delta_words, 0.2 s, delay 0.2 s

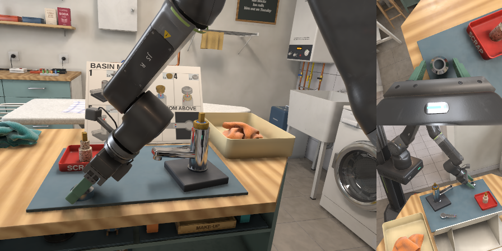R -212 301 484, -65 76 5, 9 0 100, 68. Camera 330, 2 29 96, 100 -6 0

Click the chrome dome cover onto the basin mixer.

R down 2 tipaway 0 close 40
